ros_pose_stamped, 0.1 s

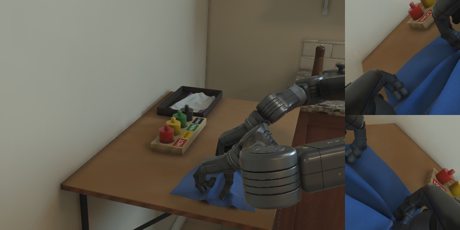R 466 -63 915, 4 1 -100, 98 19 4, 0, tips 16 41 123, 23 55 125, 6 55 125, -10 41 65, -22 39 59. L 461 108 917, 10 -2 -99, -97 21 -10, 41, tips 16 -22 124, 24 -77 125, 6 -77 125, -10 -40 65, -22 -39 59. Base. Camera 179 1085 1531, 36 -86 -36, -92 -39 1
right_pose: {position: {x: 0.4655, y: -0.0629, z: 0.9150}, orientation: {x: 0.637, y: 0.770, z: 0.016, w: 0.013}}
right_gripper: {position: 0.0000}
right_thumb: {thumb_x: 0.0163, thumb_y: 0.0409, thumb_z: 0.1235}
right_index: {index_x: 0.0233, index_y: 0.0549, index_z: 0.1250}
right_middle: {middle_x: 0.0064, middle_y: 0.0552, middle_z: 0.1254}
right_ring: {ring_x: -0.0099, ring_y: 0.0406, ring_z: 0.0649}
right_little: {little_x: -0.0217, little_y: 0.0395, little_z: 0.0587}
left_pose: {position: {x: 0.4611, y: 0.1082, z: 0.9170}, orientation: {x: -0.628, y: 0.777, z: -0.040, w: 0.031}}
left_gripper: {position: 0.0407}
left_thumb: {thumb_x: 0.0157, thumb_y: -0.0216, thumb_z: 0.1239}
left_index: {index_x: 0.0238, index_y: -0.0773, index_z: 0.1254}
left_middle: {middle_x: 0.0062, middle_y: -0.0773, middle_z: 0.1255}
left_ring: {ring_x: -0.0102, ring_y: -0.0402, ring_z: 0.0649}
left_little: {little_x: -0.0216, little_y: -0.0390, little_z: 0.0590}
base: {forward: 0.0000, left: 0.0000, turn_left: 0.000}

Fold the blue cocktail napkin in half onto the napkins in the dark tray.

right_pose: {position: {x: 0.4652, y: -0.0631, z: 0.9129}, orientation: {x: 0.637, y: 0.770, z: 0.015, w: 0.012}}
right_gripper: {position: 0.0012}
right_thumb: {thumb_x: 0.0154, thumb_y: 0.0390, thumb_z: 0.1238}
right_index: {index_x: 0.0232, index_y: 0.0537, index_z: 0.1247}
right_middle: {middle_x: 0.0063, middle_y: 0.0546, middle_z: 0.1247}
right_ring: {ring_x: -0.0099, ring_y: 0.0405, ring_z: 0.0646}
right_little: {little_x: -0.0214, little_y: 0.0395, little_z: 0.0583}
left_pose: {position: {x: 0.4625, y: 0.1098, z: 0.9149}, orientation: {x: -0.628, y: 0.777, z: -0.039, w: 0.031}}
left_gripper: {position: 0.0436}
left_thumb: {thumb_x: 0.0147, thumb_y: -0.0176, thumb_z: 0.1248}
left_index: {index_x: 0.0236, index_y: -0.0753, index_z: 0.1251}
left_middle: {middle_x: 0.0062, middle_y: -0.0761, middle_z: 0.1253}
left_ring: {ring_x: -0.0103, ring_y: -0.0403, ring_z: 0.0653}
left_little: {little_x: -0.0214, little_y: -0.0394, little_z: 0.0590}
base: {forward: 0.0000, left: -0.0002, turn_left: 0.000}
